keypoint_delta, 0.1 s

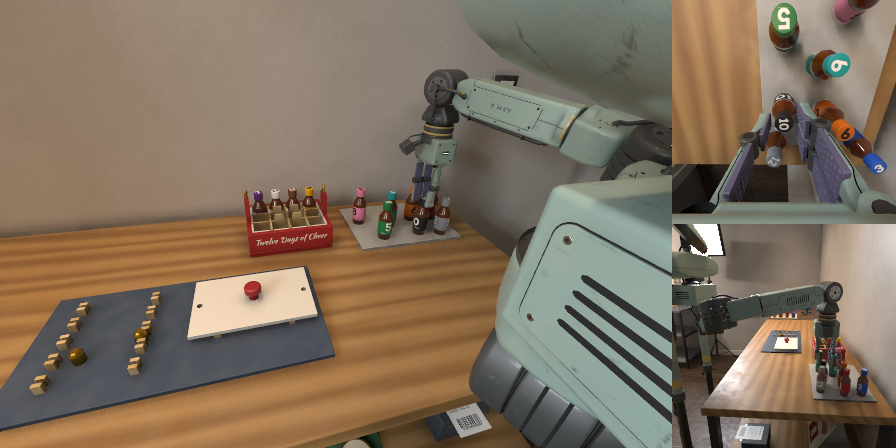R 229 309 686, 0 100 0, -27 0 96, 31. Base. Camera 418, 2 50 87, 100 -3 0

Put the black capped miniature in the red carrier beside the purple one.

R500503500500500501500499500 B500500500
